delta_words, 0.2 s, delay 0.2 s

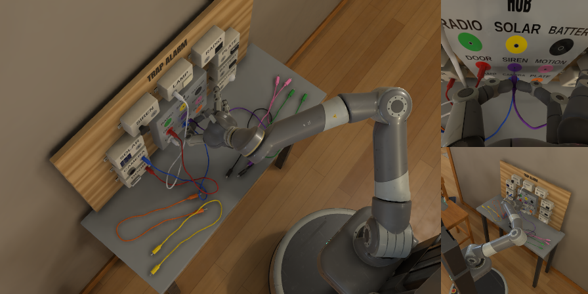R -49 1332 637, -64 57 52, 63 0 78, 5, tips 0 -16 159, 30 124 158, 0 13 161, -30 124 157. Base. Camera 1490, 2 92 38, 100 -3 0

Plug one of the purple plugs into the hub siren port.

R left 2 up 1 away 2 cw 1 tipright 1 close 5t500510494i500502498m500484491r500502498 B500500500
